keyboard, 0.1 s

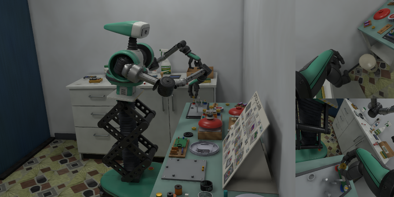R 279 580 2003, 0 100 -1, -53 0 85, 17, tips 15 31 124, 24 64 125, 6 63 125, -10 43 56, -22 42 51. L 339 455 2307, 0 100 0, -95 0 32, 12, tips 18 -28 106, 18 -66 108, 6 -43 74, -10 -40 66, -22 -39 59. Base. Camera 648, -2 28 96, 100 7 0

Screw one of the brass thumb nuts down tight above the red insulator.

R> f4 w1 x15
